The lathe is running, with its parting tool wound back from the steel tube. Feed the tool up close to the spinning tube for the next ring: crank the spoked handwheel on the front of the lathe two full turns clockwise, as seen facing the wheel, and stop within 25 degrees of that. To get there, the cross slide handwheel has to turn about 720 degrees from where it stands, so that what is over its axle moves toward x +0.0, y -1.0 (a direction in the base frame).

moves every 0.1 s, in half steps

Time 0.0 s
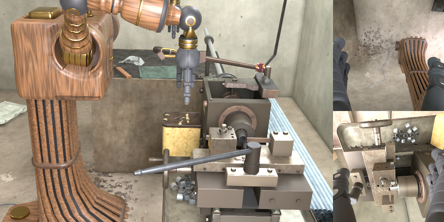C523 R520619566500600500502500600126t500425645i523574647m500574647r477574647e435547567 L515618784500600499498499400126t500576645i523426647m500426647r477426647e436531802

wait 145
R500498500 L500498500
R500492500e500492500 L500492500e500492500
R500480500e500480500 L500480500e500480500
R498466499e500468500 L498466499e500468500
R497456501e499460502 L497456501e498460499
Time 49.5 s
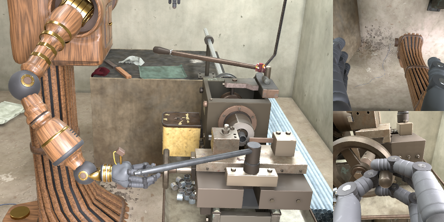C523 R497683540600500499499500400005t500487643i523487625m500509644r477485624e390618566 L515581784500600499498499400126t500576645i523426647m500426647r477426647e436493802

R496570500t500502498i500496496
R497568518t500495500
R496560535t500488502i500494495
R496546552t500490503i500499500
R498530562t500494503
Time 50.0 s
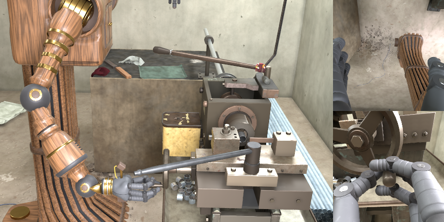C523 R497698545600500498498500400015t500480644i523486624m500513645r477485625e393632577 L515581783500600499498499400126t500576645i523426647m500426647r477426647e436493802

R500510567t500499501i500500501
R501494570t500502500
R502478568i500495497
R505462567i500495496
R505444565i500497497
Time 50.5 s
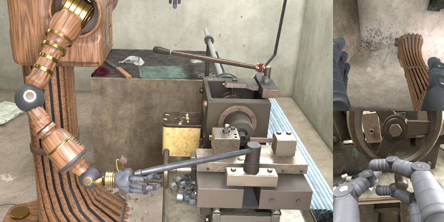C523 R497698560600501498498501400026t500480645i523484624m500523648r477485624e386632581 L515581783500600500498500400126t500576645i523426647m500426647r477426647e436493802

R497454553i500501500m500487496r500501500 L496502509
R499440539m500487496r500504502
R496436524i500503502r500507504
R496448514m500493497r500508505 L494498500
R500466506m500495498r500508505
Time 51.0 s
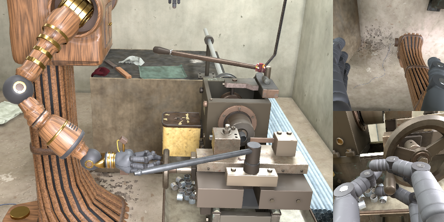C523 R496685569600500498498500400014t500480645i523485624m500512645r477485623e379623577 L514581784500600499498499400126t500576645i523426647m500426647r477426647e436493802

R503482503r500509506
Rr500509507
hold
hold
hold
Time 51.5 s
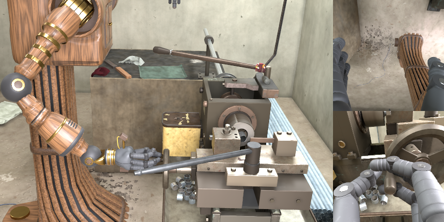C523 R497683570600500498498500400014t500480645i523486624m500512645r477490627e379621575 L515581784500600499498499400126t500576645i523426647m500426647r477426647e436493802

Rm500497499r500497498
Rm500499500r500499499
Rt500499500i500501500m500501500r500501500
Rt500497500i500502501m500503500r500503501
Rt500496500i500504501m500504500r500505502
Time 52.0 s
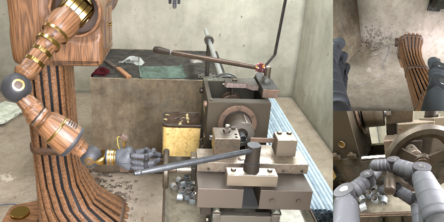C523 R497683570600500499499500400016t500479645i523486624m500513645r477489626e379621575 L515581784500600499498499400126t500576645i523426647m500426647r477426647e436493802

Rt500495500i500507503m500506500r500507504
R500496500t500488500i500521513m500515501r500529515
Rt500481500i500538519m500521502r500542519
Rt500474500i500542517m500528502r500563515
Rt500476500i500543511m500527501r500553506
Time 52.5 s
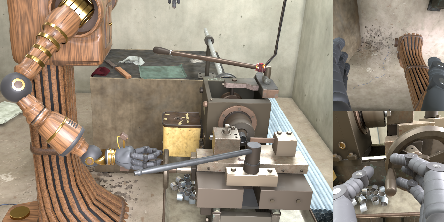C523 R497683570600500499499500400053t500463646i523519643m500534647r477527645e379621575 L515581784500600499498499400126t500576645i523426647m500426647r477426647e436493802

Ri500533504r500530501
Rr500507500
Rr500497501
Ri500505499m500503499r500496501
hold
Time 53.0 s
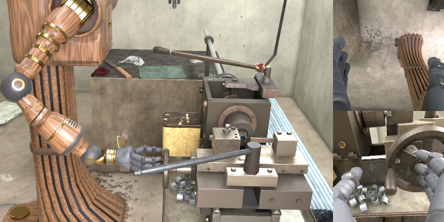C523 R497683570600500499499500400087t500447645i523551647m500551647r477554646e379621575 L515581784500600499498499400126t500576645i523426647m500426647r477426647e436493802

Ri500502500m500504499
hold
Rm500502500
R497500501m500500501
R487498501m500499500
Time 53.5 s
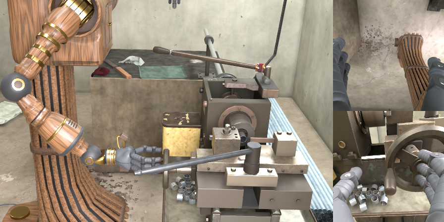C523 R497683570600500499499500400090t500446645i523553647m500554646r477553646e379621575 L515581784500600499498499400126t500576645i523426647m500426647r477426647e436493802

R472498499m500499500
R455500499
R444500500
R441498501
R441498501
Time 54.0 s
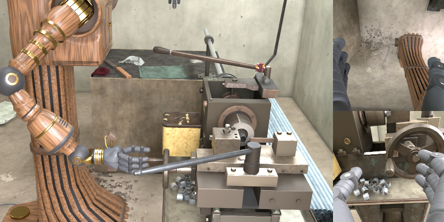C523 R484683570600501499499500400089t500446645i523553647m500553646r477553646e373615574 L515581784500600499498499400126t500576645i523426647m500426647r477426647e436493802

R439500501
R444500500
R454500500
R468500500
R485500500
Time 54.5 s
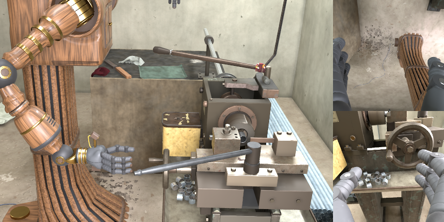C523 R471683570600501499499500400089t500446645i523553647m500553646r477553646e368609574 L515581784500600499498499400126t500576645i523426647m500426647r477426647e436493802

R496500500
hold
hold
hold
hold
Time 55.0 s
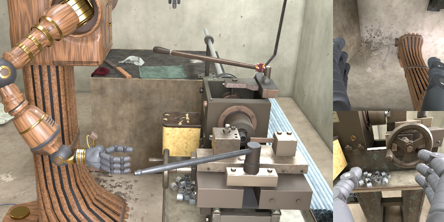C523 R471683570600500499499500400089t500446645i523553647m500553646r477553646e368609574 L515581784500600499498499400126t500576645i523426647m500426647r477426647e436493802

hold
hold
hold
hold
hold
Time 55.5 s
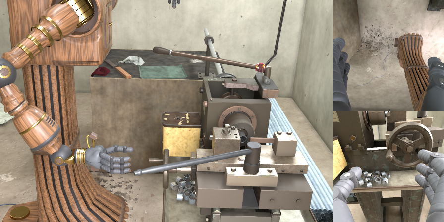C523 R471683570600500499499500400089t500446645i523553647m500553646r477553646e368609574 L515581784500600499498499400126t500576645i523426647m500426647r477426647e436493802

hold
hold
hold
hold
hold
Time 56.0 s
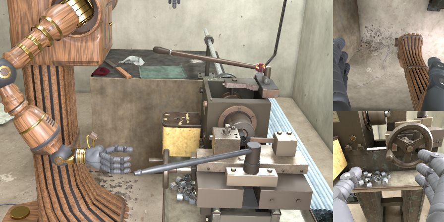C523 R471683570600500499499500400089t500446645i523553647m500553646r477553646e368609574 L515581784500600499498499400126t500576645i523426647m500426647r477426647e436493802

hold
hold
hold
hold
hold
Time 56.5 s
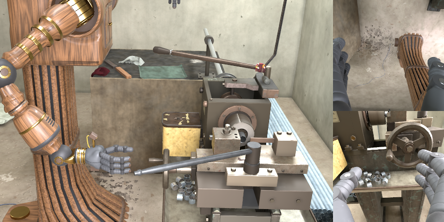C523 R471683570600500499499500400089t500446645i523553647m500553646r477553646e368609574 L515581784500600499498499400126t500576645i523426647m500426647r477426647e436493802

hold
hold
hold
hold
hold
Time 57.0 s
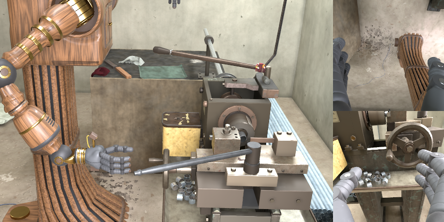C523 R471683570600500499499500400089t500446645i523553647m500553646r477553646e368609574 L515581784500600499498499400126t500576645i523426647m500426647r477426647e436493802

hold
hold
hold
hold
hold
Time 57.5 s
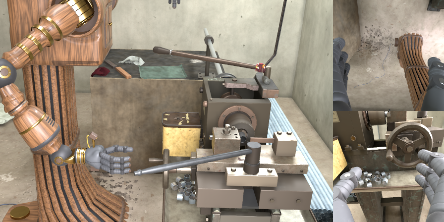C523 R471683570600500499499500400089t500446645i523553647m500553646r477553646e368609574 L515581784500600499498499400126t500576645i523426647m500426647r477426647e436493802

hold
hold
hold
hold
hold
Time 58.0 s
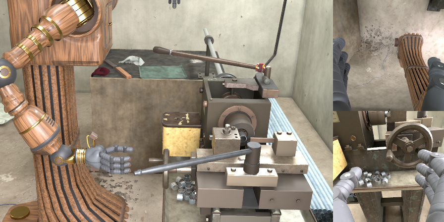C523 R471683570600500499499500400089t500446645i523553647m500553646r477553646e368609574 L515581784500600499498499400126t500576645i523426647m500426647r477426647e436493802

hold
hold
hold
hold
hold
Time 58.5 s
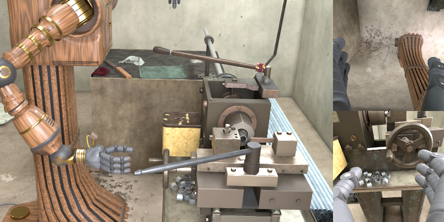C523 R471683570600500499499500400089t500446645i523553647m500553646r477553646e368609574 L515581784500600499498499400126t500576645i523426647m500426647r477426647e436493802

done
